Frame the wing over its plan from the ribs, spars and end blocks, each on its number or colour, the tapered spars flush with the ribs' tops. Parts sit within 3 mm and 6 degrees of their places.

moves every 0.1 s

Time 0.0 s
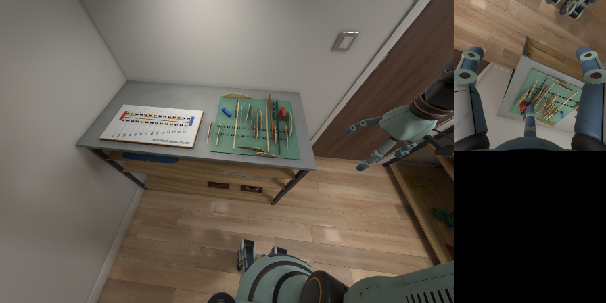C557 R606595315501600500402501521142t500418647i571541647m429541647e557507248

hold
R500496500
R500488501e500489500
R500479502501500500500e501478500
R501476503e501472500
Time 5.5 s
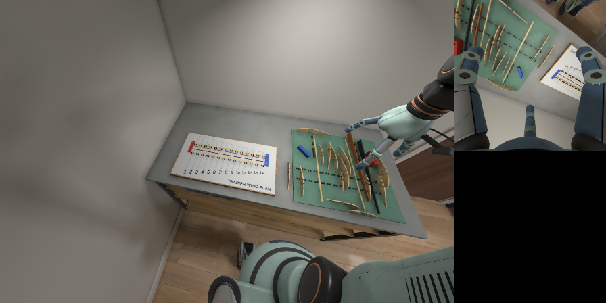C557 R606596316501600500402500521142t500418647i571541647m429541647e558506249

hold
hold
hold
R511500504t500511500i491495500m509495500
R524500509501500499500t500512500i490494500m510494500
R538501516502500499500t500511499i491495499m509495499
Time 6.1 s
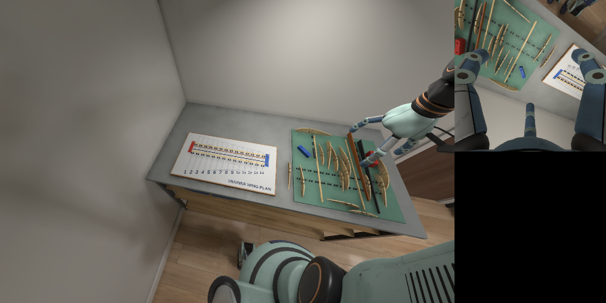C557 R611596318501600501402501521129t500427647i563536647m437536647e561507252

R549500520503500499500t500507499i491495499m509495499
R557500523504500498500t500506500i490494500m510494500
R561501524504500498500t500505500i489494500m511494500
R563501525504499498500t500506500i489494500m511494500
R562502525504499497500t500507500i490494500m510494500
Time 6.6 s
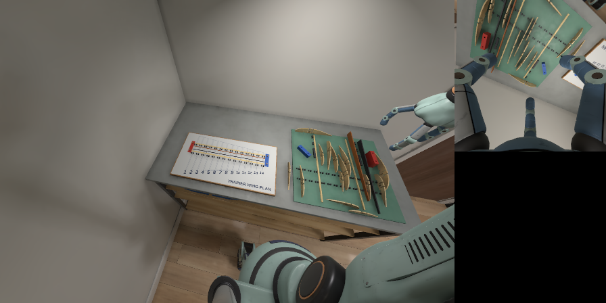C557 R641596330503600507402501521100t500438646i548528647m452528647e579516266

R562506524504500497500t500508500i490494500m510494500
R560513524504500497500t500508500i490494500m510494500
R557523523t500509500i490494500m510494500
R552534521503500498500t500509500i490494500m510494500
R545545518504500498500t500511500i490494500m510494500
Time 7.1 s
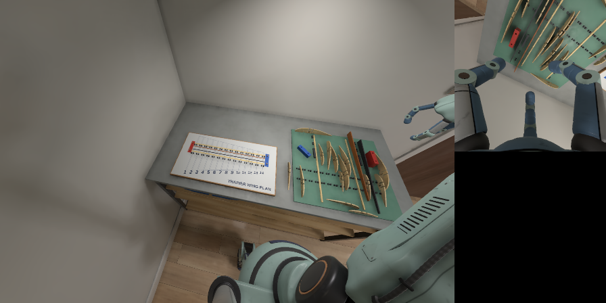C557 R673606342506599512402503520068t500451647i534519647m466519647e603539279

R537552515503500498500t500512500i489494500m511494500
R529558512502500498500t500512500i496498500m505498500
R522563510502500498500t500512500i495497500m505497500
R515564507t500512500
R510565504t500505498i491495497m509495497
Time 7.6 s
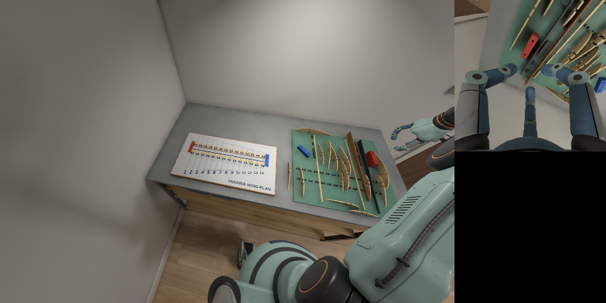C557 R688637348508599515402504520041t500470647i524514647m476514647e615562286

R506560502t500504500i499499500m501499500
R503553501t500506498i492496497m508496497
R501541501t500513496i486492493m514492493
R500528501t500500501i503502501m497502501
R500514500
